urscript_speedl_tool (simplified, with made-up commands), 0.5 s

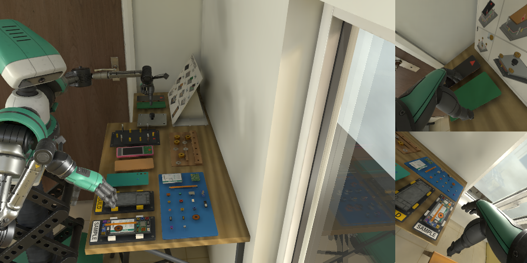R -297 732 872, 0 100 0, 99 0 14, 96, tips 15 -12 123, 21 106 124, 4 106 125, -13 107 122, -28 104 102. L -245 860 1923, 1 100 0, 15 -1 -99, 84, tips 15 3 125, 23 -96 125, 6 -96 125, -10 -40 66, -22 -39 60. Base. Camera 1761, 1 48 88, 100 -3 0

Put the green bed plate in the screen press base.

right: speedl(in_tool([0.000, 0.000, 0.000, 0.00, 0.00, 0.00]), a=5)
right: rq_move(0)
right: set_thumb([0.000, 0.000, 0.000])
right: set_index([0.000, 0.000, 0.000])
right: set_middle([0.000, 0.000, 0.000])
right: set_ring([0.000, 0.000, 0.000])
right: set_little([0.000, 0.000, 0.000])
left: speedl(in_tool([0.001, -0.001, 0.017, 0.03, 0.00, 0.00]), a=5)
left: rq_move(33)
left: set_thumb([0.000, 0.000, 0.000])
left: set_index([0.000, 0.000, 0.000])
left: set_middle([0.000, 0.000, 0.000])
left: set_ring([0.000, 0.000, 0.000])
left: set_little([0.000, 0.000, 0.000])
set_base([0.000, 0.000, 0.000])
